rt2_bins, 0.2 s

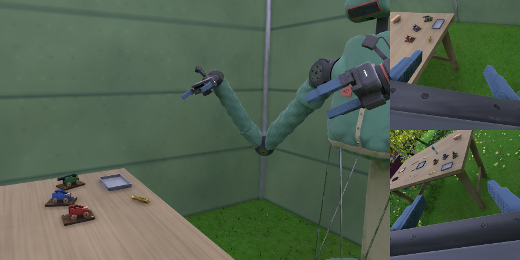R 647 -439 242, 75 58 -32, 50 -81 -31, 110. L 608 360 256, 54 -71 -46, -84 -40 -37, 110. Camera 1101 934 322, -31 -93 -17, -95 32 0

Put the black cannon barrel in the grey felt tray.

0 128 128 128 128 128 128 93 128 128 128 128 128 128 0
